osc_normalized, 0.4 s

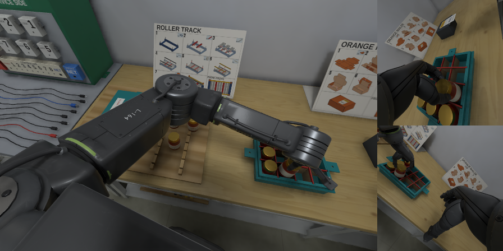R 356 -423 243, 0 0 -100, 97 25 0, 81, tips 13 -10 103, 18 89 104, 3 90 105, -11 90 102, -24 88 86. L 451 -187 110, 0 1 -100, -84 54 0, 33, tips 13 -14 105, 20 -59 105, 5 -61 106, -8 -35 48, -18 -35 43. Base. Head 23 52. Camera 122 26 584, 56 24 -79, 39 -92 0

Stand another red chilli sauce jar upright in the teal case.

[0.000, 0.000, 0.000, 0.000, 0.000, 0.000, -1.00, 0.000, 0.000, 0.000, 0.000, 0.000, 0.000, 0.000, 0.000, 0.000, 0.000, 0.000, 0.000, 0.000, 0.000, 0.000, -0.002, -0.001, -0.175, 0.000, 0.000, 0.000, 0.55, 0.000, 0.000, 0.000, 0.000, 0.000, 0.000, 0.000, 0.000, 0.000, 0.000, 0.000, 0.000, 0.000, 0.000, 0.000, 0.000, 0.000, 0.000, 0.000, 0.000]
